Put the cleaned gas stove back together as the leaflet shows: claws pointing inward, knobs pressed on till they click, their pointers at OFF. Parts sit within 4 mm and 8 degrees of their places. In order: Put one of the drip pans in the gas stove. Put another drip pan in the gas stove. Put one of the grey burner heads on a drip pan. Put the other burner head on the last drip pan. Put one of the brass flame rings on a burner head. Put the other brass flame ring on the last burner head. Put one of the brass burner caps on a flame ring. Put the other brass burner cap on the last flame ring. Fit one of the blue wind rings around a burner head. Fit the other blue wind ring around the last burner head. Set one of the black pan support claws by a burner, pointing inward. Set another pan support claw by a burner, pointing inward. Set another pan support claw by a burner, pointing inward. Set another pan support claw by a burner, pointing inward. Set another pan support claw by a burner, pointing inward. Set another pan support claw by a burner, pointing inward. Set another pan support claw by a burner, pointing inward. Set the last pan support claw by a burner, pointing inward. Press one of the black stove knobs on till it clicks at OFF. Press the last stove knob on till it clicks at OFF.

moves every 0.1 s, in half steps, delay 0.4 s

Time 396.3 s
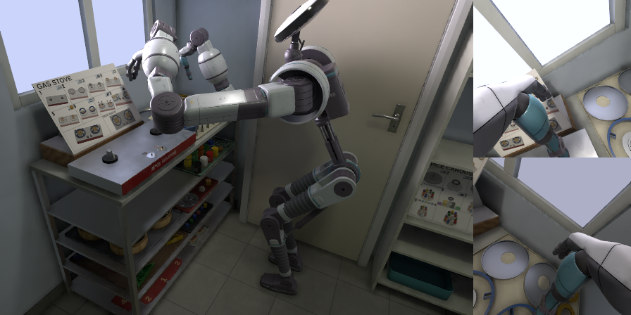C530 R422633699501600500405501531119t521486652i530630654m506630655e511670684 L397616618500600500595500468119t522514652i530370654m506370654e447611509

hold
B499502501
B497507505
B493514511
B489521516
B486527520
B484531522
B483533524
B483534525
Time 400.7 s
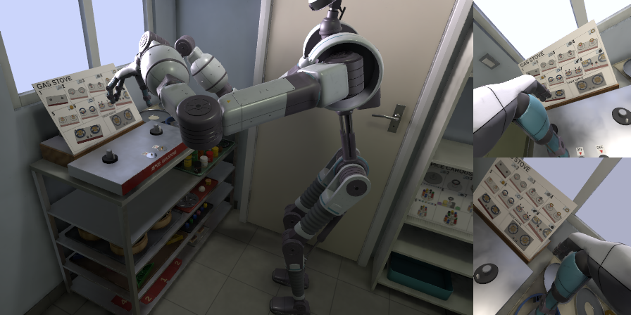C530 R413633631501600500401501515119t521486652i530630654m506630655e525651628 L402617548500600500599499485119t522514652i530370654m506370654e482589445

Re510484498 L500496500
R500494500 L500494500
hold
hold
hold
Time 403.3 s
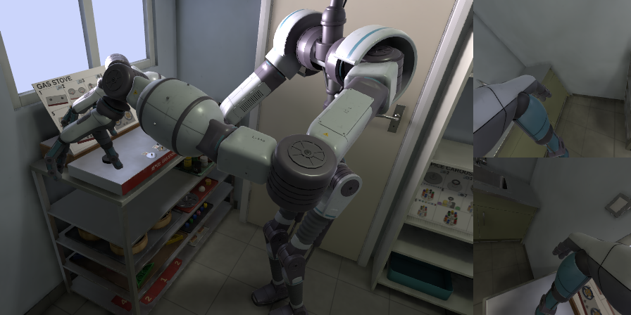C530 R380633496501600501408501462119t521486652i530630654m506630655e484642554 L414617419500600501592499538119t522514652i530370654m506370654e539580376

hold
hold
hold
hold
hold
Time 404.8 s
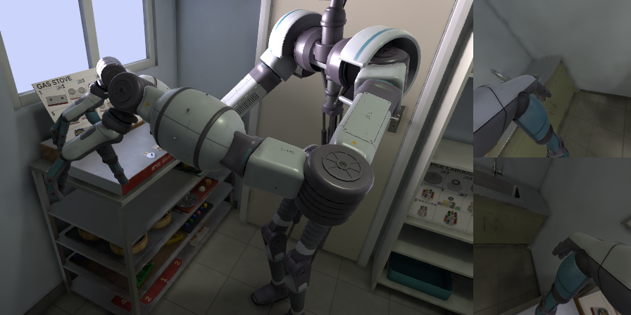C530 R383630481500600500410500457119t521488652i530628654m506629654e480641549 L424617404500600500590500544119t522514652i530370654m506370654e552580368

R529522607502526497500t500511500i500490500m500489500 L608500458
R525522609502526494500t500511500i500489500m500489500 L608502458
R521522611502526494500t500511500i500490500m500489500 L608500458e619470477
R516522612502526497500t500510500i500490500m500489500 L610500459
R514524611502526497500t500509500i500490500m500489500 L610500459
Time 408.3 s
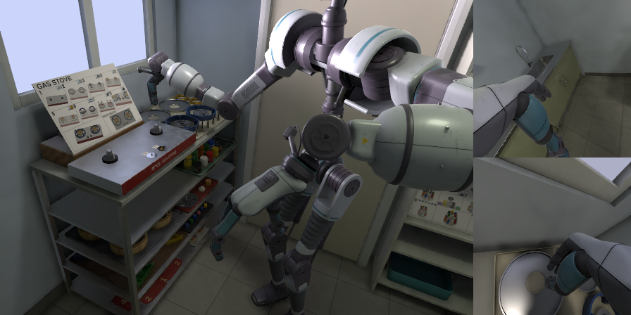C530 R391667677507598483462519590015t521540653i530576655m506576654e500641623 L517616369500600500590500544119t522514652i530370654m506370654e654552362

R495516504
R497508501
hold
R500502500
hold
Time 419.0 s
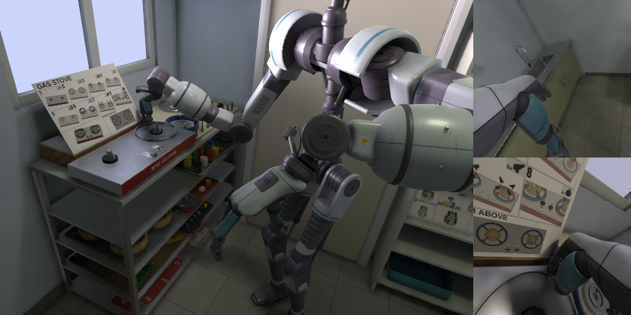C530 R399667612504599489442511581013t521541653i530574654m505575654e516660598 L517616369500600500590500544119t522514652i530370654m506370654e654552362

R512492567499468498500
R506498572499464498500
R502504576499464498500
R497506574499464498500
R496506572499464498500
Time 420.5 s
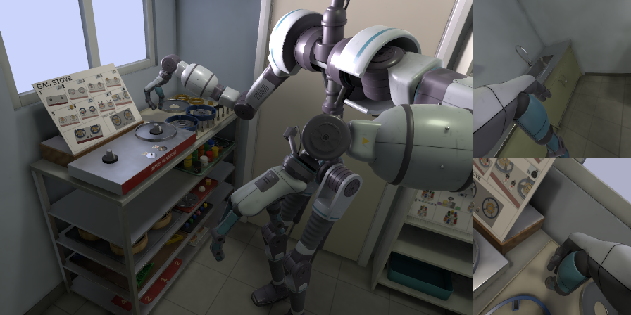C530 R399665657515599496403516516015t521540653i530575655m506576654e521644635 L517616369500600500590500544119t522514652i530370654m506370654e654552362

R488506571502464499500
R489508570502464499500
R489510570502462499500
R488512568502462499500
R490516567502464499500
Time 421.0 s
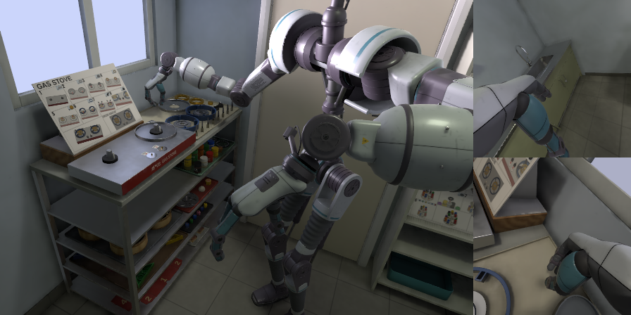C530 R396667677517598502403517482015t521540653i530575655m506576654e514631646 L517616369500600500590500544119t522514652i530370654m506370654e654552362

R492522560503470500500
R494524551503476500500
R498524532503484500500
R499520518
R501516507
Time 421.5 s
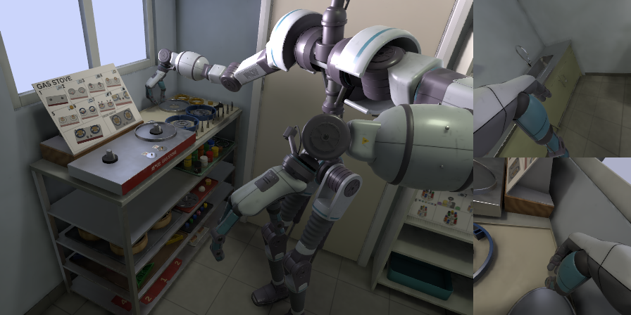C530 R393671695517598508415519451015t521540653i530575655m506576654e500613652 L517616369500600500590500544119t522514652i530370654m506370654e654552362

R500506503
R498502501
hold
hold
R500500500
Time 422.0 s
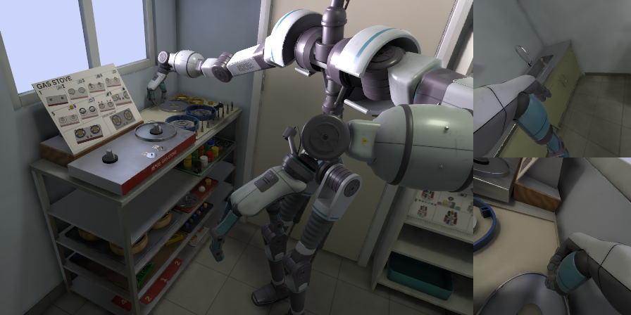C530 R393676703516598511422519441015t521540653i530575655m506576654e490603651 L517616369500600500590500544119t522514652i530370654m506370654e654552362

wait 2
R500516503500498500500
R502530506
R502532503
R501524502t500502500i500499500m500499500
R500518500t500505500i500495500m500496500
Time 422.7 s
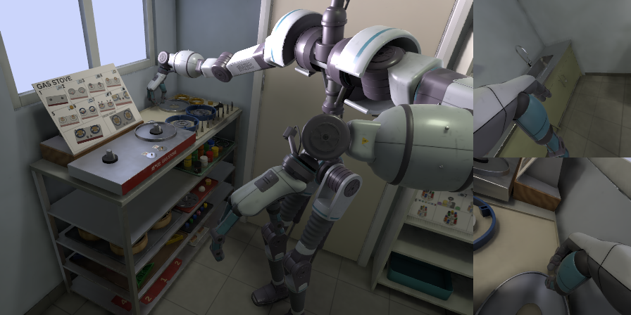C530 R392677703516598512422519441015t521540653i530575655m506576654e490603651 L517616369500600500590500544119t522514652i530370654m506370654e654552362

R500512500
R500508500t500504500i500495500m500496500
Rt500504500i500501500m500496500
Rt500504500i500502500m500496500
Rt500504500m500496500
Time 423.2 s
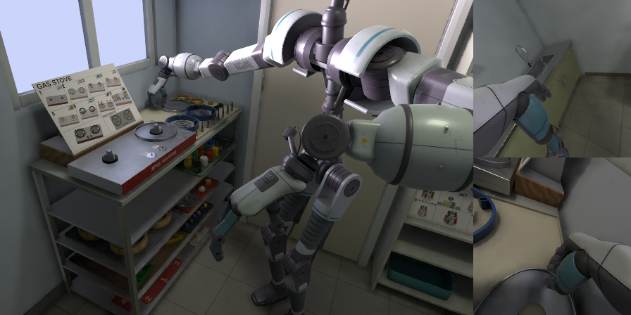C530 R393683704515598512422519440011t521542653i530573655m506574654e486601649 L517616369500600500590500544119t522514652i530370654m506370654e654552362

Rt500504500m500496500
Rt501508497i500496499m500498499
Rt503527488i499483493m500492495
Rt506543476i499473486m501486491
Rt507546473i499471485m501484491
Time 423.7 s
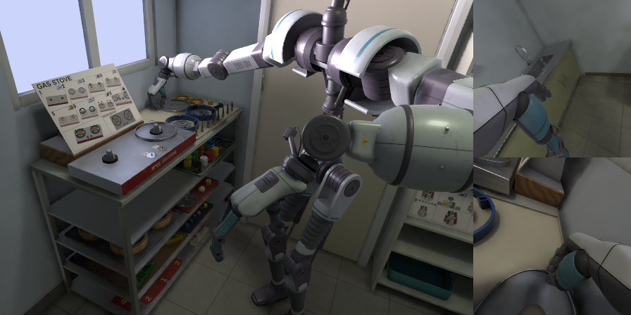C530 R393684704515598511422519440001t522548653i530570654m506568654e485600649 L517616369500600500590500544119t522514652i530370654m506370654e654552362

Rm501484491
R500502500
R500492500i498471485
R500476500
R501456502
R502442499
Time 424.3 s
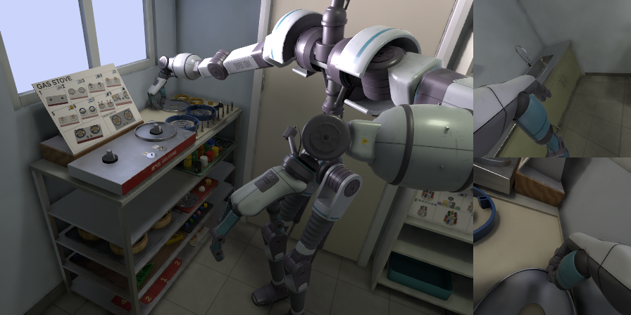C530 R393684704516598512422519440000t522552652i530568653m507567654e485600649 L517616369500600500590500544119t522514652i530370654m506370654e654552362

R507428487499506498500e541530516
R513424472499512498500e561546515
R523434451500518500500e573564511
R528446432500522500500e574570503
R531460417500526497500
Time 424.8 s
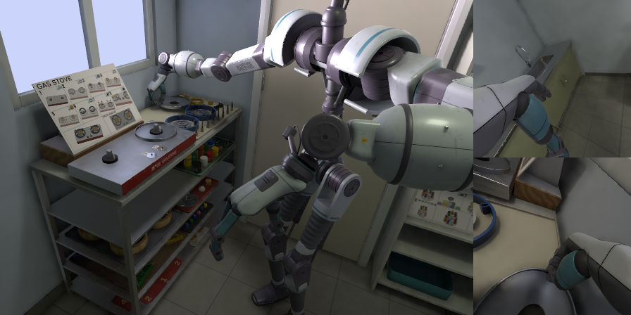C530 R393676704515598512422519440000t522552652i530568653m507567654e490603651 L516616369500600500590500544119t522514652i530370654m506370654e654552362

R527468402499528496500
R519472393499530498500
R515480388499530498500
R513486388498530497500
R508488388498530497500
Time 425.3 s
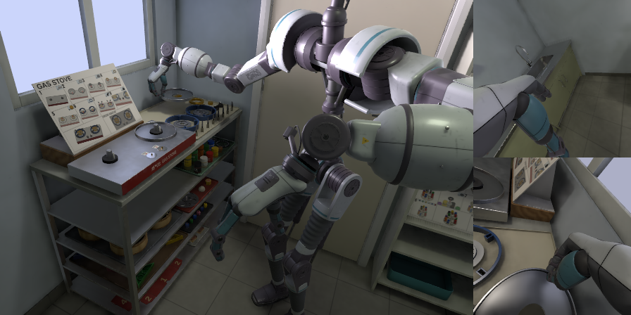C530 R398660690517598510413519454000t522552652i530568653m507567654e508619653 L517616369500600500590500544119t522514652i530370654m506370654e654552362

R503488388499530498500
R500488388500528497500e497540454
R497488387499528496500
R494488387498530497500
R490486388499530498500
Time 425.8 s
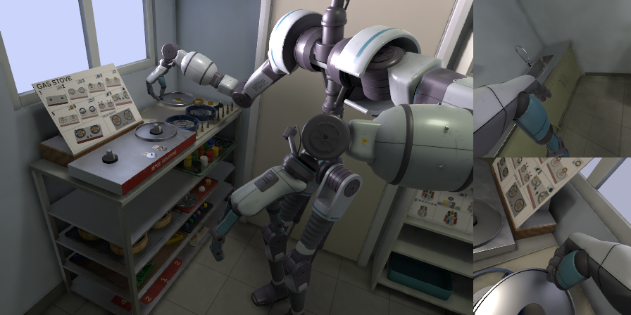C530 R403654661519598504404520480000t522552652i530568653m507567654e518635645 L517616369500600500590500544119t522514652i530370654m506370654e654552362

R490488388499528498500
R488488389499528498500
R485488389500528497500
R481488390499528496500
R479488391498528497500
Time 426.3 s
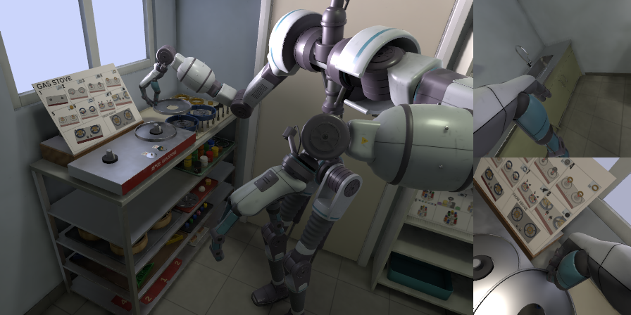C530 R401651631521598499402521506000t522552652i530568653m507567653e516644632 L517616369500600500590500544119t522514652i530370654m506370654e654552362

R478488392499530498500
R475488392500530497500
R471486390500528497500
R468486393499528498500
R465490395499528498500
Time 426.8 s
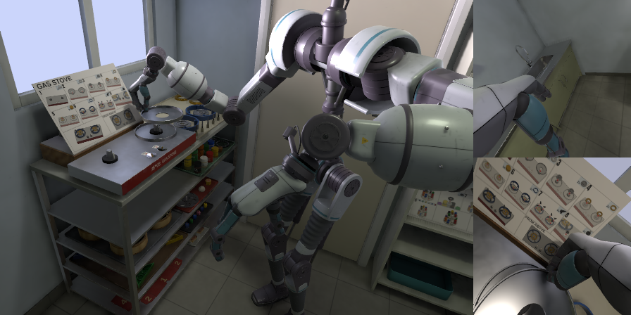C530 R397648601521598493408522531000t522552652i530568653m507567654e506648617 L517616369500600500590500544119t522514652i530370654m506370654e654552362

R460492396499528498500e450494389
R454496398499530498500e454492368
R449500400499530498500e456486371
R442514408499528498500e459476394
R434530420500528500500
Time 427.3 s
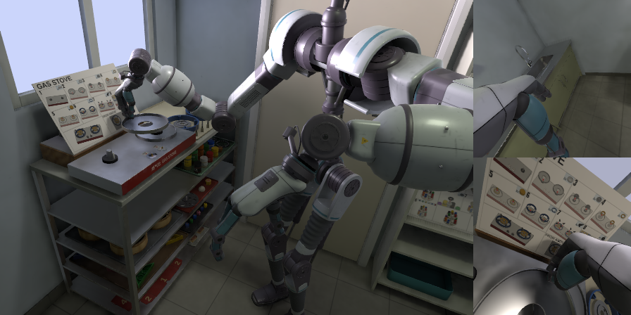C530 R389645573519597487420523555000t522552652i530568653m507567653e491648596 L517616369500600500590500544119t522514652i530370654m506370654e654552362

R442548444500524500500
R462564472500514500500
R483564491500506500500
R494546499498502501500
R500526503
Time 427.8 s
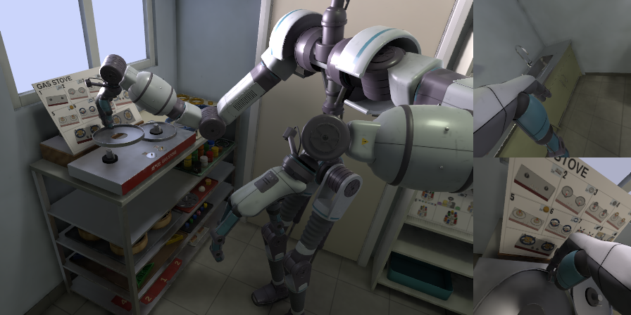C530 R375647547516597482438524574000t522552652i530568653m507567653e480643566 L517616369500600500590500544119t522514652i530370654m506370654e654552362

R502512503e509508493
R501504502e508506488
R500504500
hold
hold
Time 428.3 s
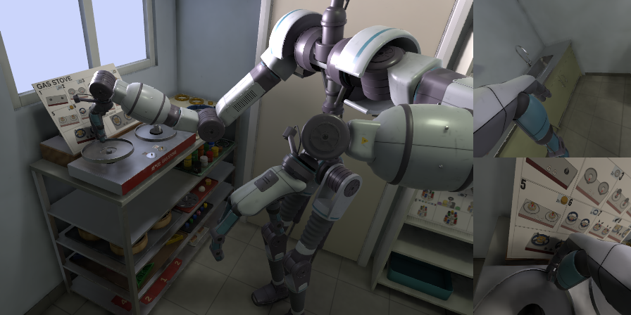C530 R369660543515597481443524579000t522552652i530568653m507567653e480643561 L517616369500600500590500544119t522514652i530370654m506370654e654552362

hold
R500502497507502502500
R501504494515502503500
R499508493517500502500
R501510494516500500500
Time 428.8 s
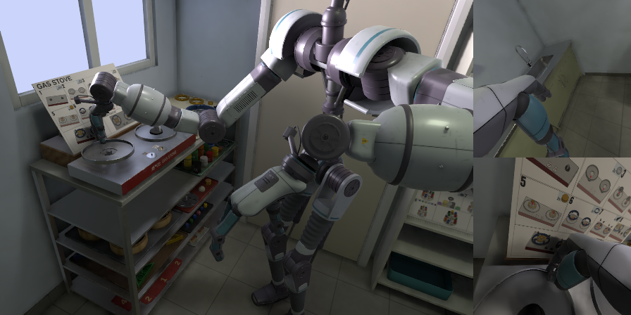C530 R369661543514597481443524579000t522552652i530568653m507567653e481644559 L517616369500600500590500544119t522514652i530370654m506370654e654552362

R500516497510500500500
R500522500
R500522500
R500518500
R500512500t507544475i498471484m500483491
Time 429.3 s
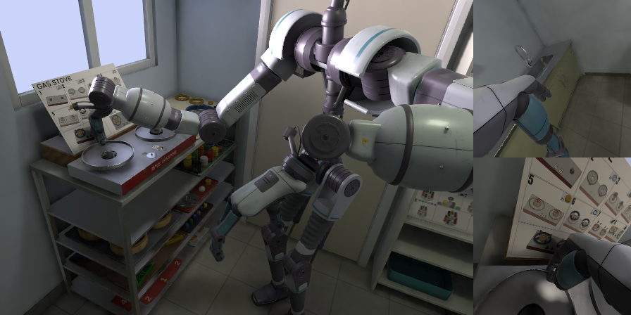C530 R369663543512599492443513581000t522552652i530568653m507567653e481644559 L517616369500600500590500544119t522514652i530370654m506370654e654552362

hold
hold
hold
R500500500501500502500t503524490i499485493m501491496
Rt499500500i499500500m501500500
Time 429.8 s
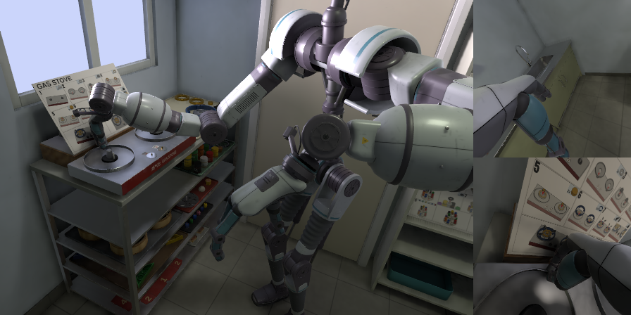C530 R369667543512599493443513581000t522552652i530568653m507568654e482645559 L517616369500600500590500544119t522514652i530370654m506370654e654552362

Rt500499500i500501500m500501500
hold
Rt500500499i500500499m500501499
R500498500i500501499
Rt500496500i500505500m500505500
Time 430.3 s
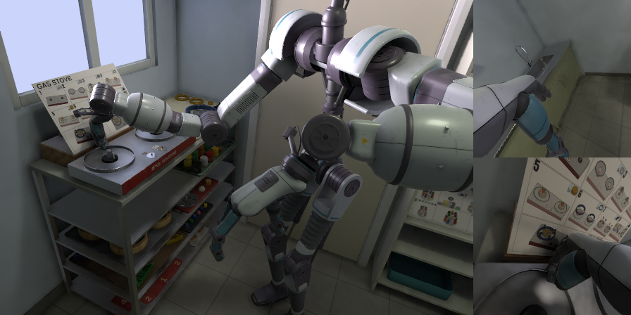C530 R369668543512599493443512581000t522551653i531568653m506568654e483645559 L517616369500600500590500544119t522514652i530370654m506370654e654552362

Rt500492500i500508501
R500494500t500493501i499506502
R500486500i499502501
R502476503t500495500i499503500m500504500
R507468512t500493500i500506500m500508500
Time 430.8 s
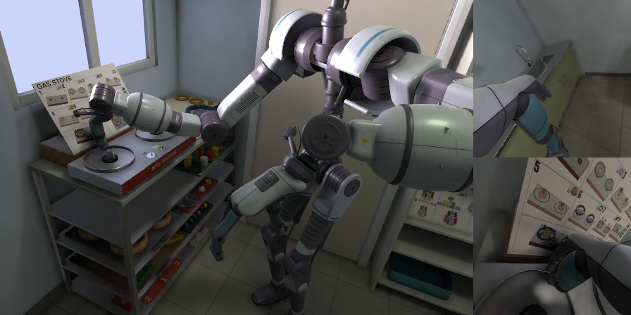C530 R369667543512599494443512581005t522547652i531573653m506572654e483645559 L517616369500600500590500544119t522514652i530370654m506370654e654552362

R519466533t500490500i500510500m500510500
R536470561501498502500t500489500i500511500m500511500
R547480585t500489500i500511500m500511500
R554490593501498502500t500489500i500511500m500511500e541530574
R555498597t500489500i500511500m500511500
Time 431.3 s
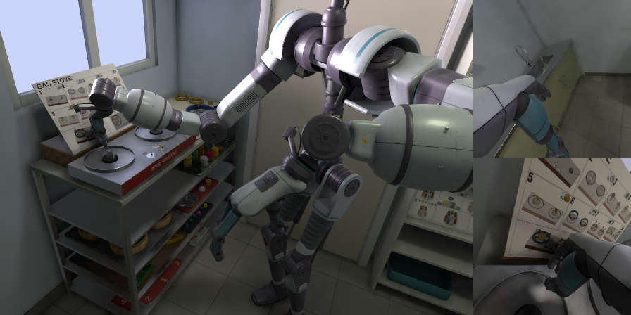C530 R370662544511599494443512581023t521537653i530581655m505580654e482644560 L517616369500600500590500544119t522514652i530370654m506370654e654552362

R555504597500496500500t500488500i500511500m500511500
R555504597501496502500t500488500i500511500m500511500
R556504596t500488500i500511500m500511500
R557504597503498500500t500489500i500511500m500511500
R556506596t500489500i500511500m501511500
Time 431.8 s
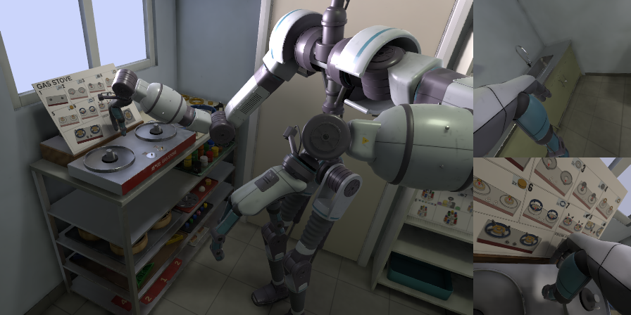C530 R383658567509599495441510580058t521520653i530599655m505597654e491651576 L517616369500600500590500544119t522514652i530370654m506370654e654552362

R555506597501498502500t500489500i500511500m501511500e559514568
R555504597501498502500t500491500e564510567
R557504597501498502500t500495500i500502500
R556502596501498502500
R559512599503496500500t496504501
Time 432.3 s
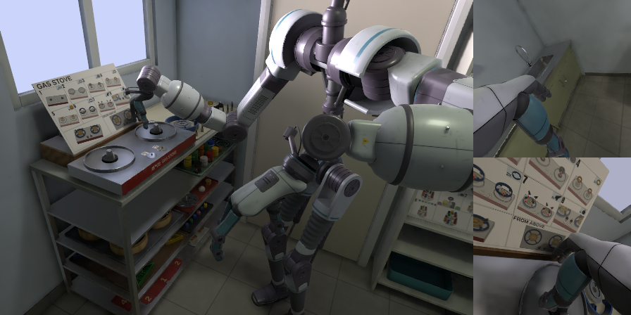C530 R398659593508600496439508579094t521501653i530617655m506615654e507658593 L517616369500600500590500544119t522514652i530370654m506370654e654552362

R556508599
R555504597501498502500
R555504597501498502500e569498548
R556506596502498503500
R556504596502498503500
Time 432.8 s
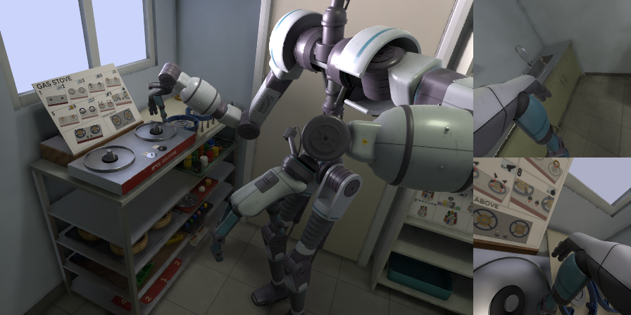C530 R413661619506600497437506577106t521494653i530621655m506621654e525660608 L517616369500600500590500544119t522514652i530370654m506370654e654552362

R556504596501498502500
R555506597501498502500
R555506597501498502500
R557506597501498502500
R556506596501498502500e559486529
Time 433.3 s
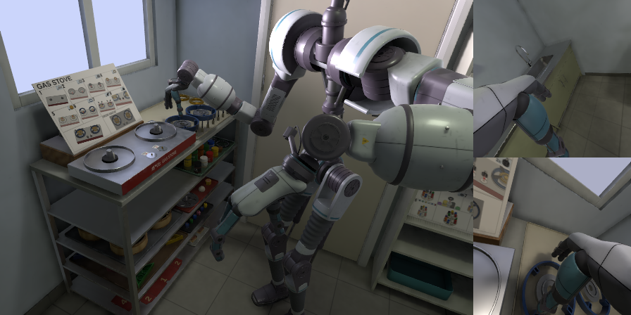C530 R428662645504600498435504576105t521495653i530621655m506621654e543660619 L517616369500600500590500544119t522514652i530370654m506370654e654552362

R556506596502498503500
R555506597502498503500
R555512594501498502500
R549520587501498502500
R542530572501498502500
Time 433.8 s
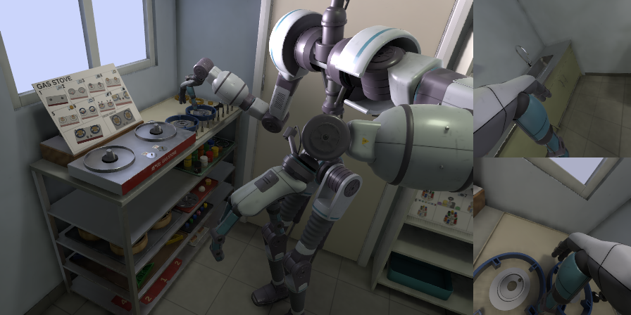C530 R442663670502600498433503574105t521495653i530621655m506621654e558657627 L517616369500600500590500544119t522514652i530370654m506370654e654552362

R530532550
R516528526
R505522509
R500512503501500502500
R501506502
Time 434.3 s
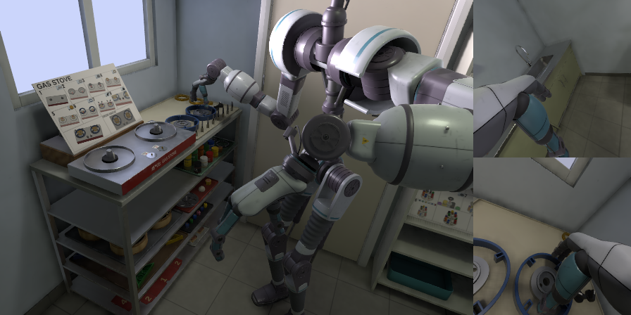C530 R455668693501600499432501573105t521495653i530621655m506621654e570654631 L517616369500600500590500544119t522514652i530370654m506370654e654552362

hold
R500502500
hold
hold
hold
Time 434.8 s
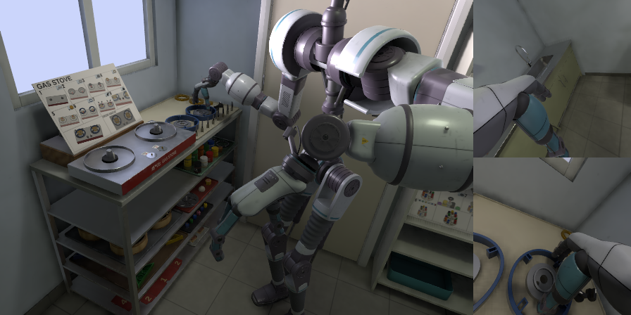C530 R456672695500600499432500573105t521495653i530621655m506621654e572654630 L517616369500600500590500544119t522514652i530370654m506370654e654552362

Rt500499500i499501500m500499500
Rt500498500i497503500m499485499
Rt500495499i495505499m500451480
Rt500493499i493506499m502442457
Rt501494498i495505498m503456444
Rt500496499
hold
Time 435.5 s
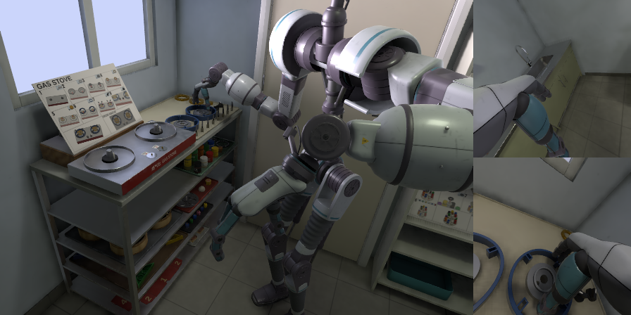C530 R456672695500600499432500573103t521493653i528624655m506610653e572654630 L517616369500600500590500544119t522514652i530370654m506370654e654552362

Rt500499500m500499495
hold
hold
R500510500t500506501i499498500
R497518500502500499500t500506502
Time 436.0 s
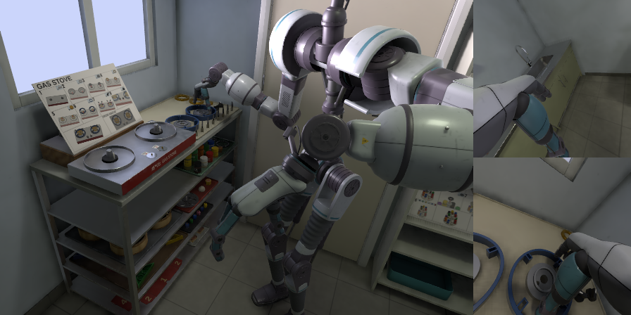C530 R456672695500600499432500573083t521486652i522625654m508554594e572654630 L517616369500600500590500544119t522514652i530370654m506370654e654552362

R497528500t500516503i500489502m500500498
R497532500502498499500t500503500i500503499m500500499
R499534498t500506501i500501500
R499532498t500518502i500488501m500500497
R500528500t500497500i500506498m500500501
R500522500
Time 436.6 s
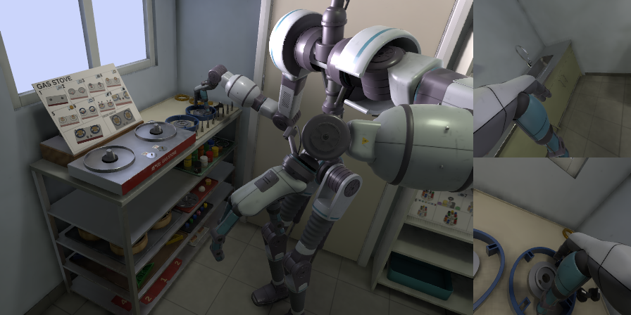C530 R456677695501600500432501573067t521496654i522613657m508554592e572655629 L517616369500600500590500544119t522514652i530370654m506370654e654552362

R500520500t500496499i500504499m500500501
Rt500503500i500496501m500500498
R500500500t500506501i500494501m500500497
Rt500506501i500494501m500500497
Rt500505501i500495501
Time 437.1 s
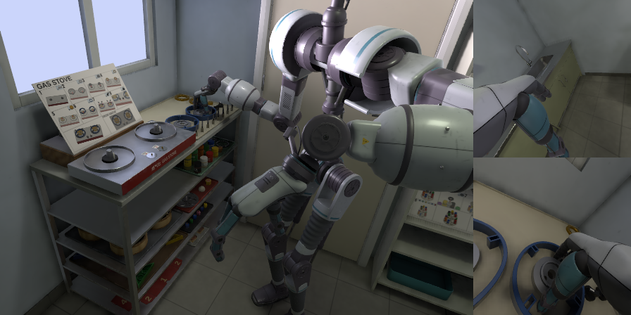C530 R456684695501600500431500572071t521495654i522619655m508554593e573656627 L517616369500600500590500544119t522514652i530370654m506370654e654552362

Rt500505501i500495501m500500498
Rt500505501i500494501
Rt500506500i500493500
Rt500507501i500492501m500500499
Rt500508501i500492501
Rt500510501i501490501
R500496500i501489501m500500499
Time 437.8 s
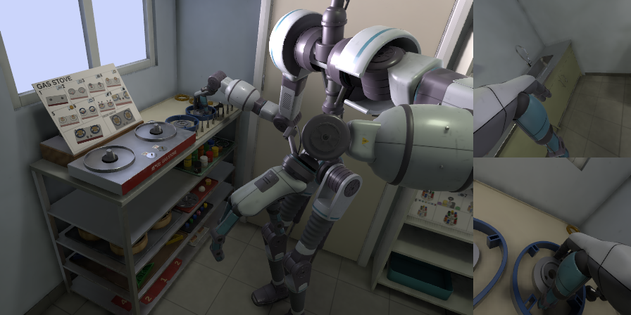C530 R456684695501600500431500572062t521502655i521613656m508554588e573656627 L517616369500600500590500544119t522514652i530370654m506370654e654552362

R500490500t500511501i501488501
R500480500t501512501i501487501
R499468498t501513501
R497456493t501514501i501486501m500500499
R495446484500496500500t500515501i501485501
R483436460500490500500t500516501i501484501
R472432436500486500500t500517501i501482501
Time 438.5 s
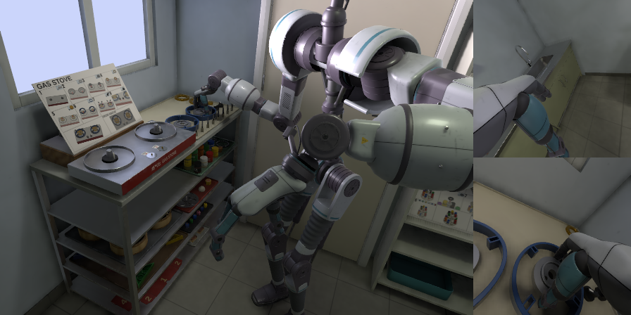C530 R456682695501600500431500572061t521502655i522612657m508554586e573656627 L516616369500600500590500544119t522514652i530370654m506370654e654552362

R464442416500484500500t501518501m500500499
R459456404499482498500t501519501i501480501
R457466398499482498500t501520501e475500504
R456470397497482500500t501521501i501478500e473502501
R456476397498482501500t501523501m500500499e469504497
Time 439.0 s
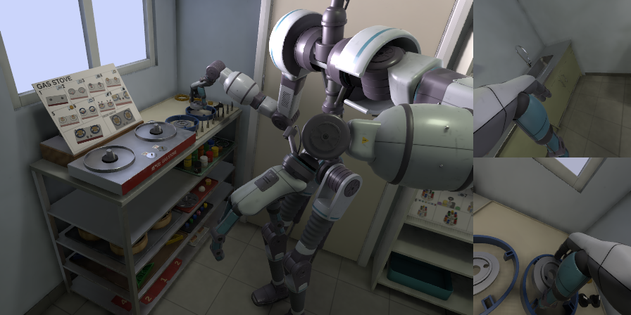C530 R452668687500600501427500568060t521503655i522612657m508554586e571654630 L517616369500600500590500544119t522514652i530370654m506370654e654552362

R456480394498482501500i501477500
R456484394499482498500t501525500i501476500
R455482395499482498500t501526500i502474500
R455480395498482501500t501527500i502473500
R456482397498482501500t501528500i502472499m500500499
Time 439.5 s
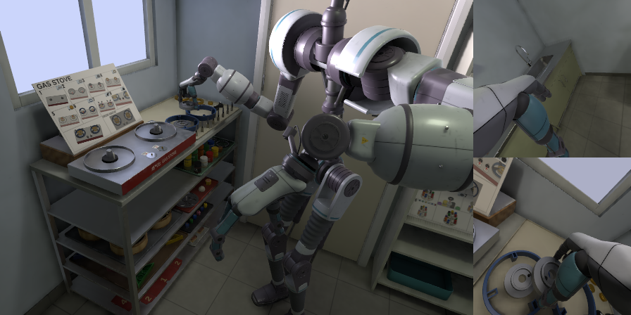C530 R440659658500600501416500554060t521503655i522611656m509555584e564655630 L517616369500600500590500544119t522514652i530370654m506370654e654552362

R456482397498482501500t501529500i502471499
R456482397497482500500t501531500i502470499
R456482394497482500500
R456482394500482500500t502533499i503468499
R456482397500482500500
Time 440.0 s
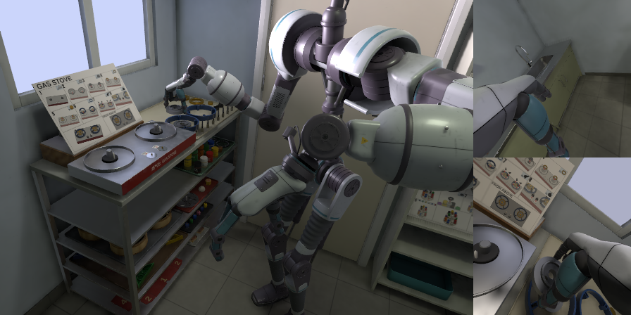C530 R428655630500600501408500540059t521503655i522611656m509555583e553656628 L517616369500600500590500544119t522514652i530370654m506370654e654552362

R456482397498482501500t502535499i503466498m500501499
R456482397497482500500
R458482396497482500500t501537498i502464497
R456480397498482501500
R456482397498482501500t502539498i503462497m500500499
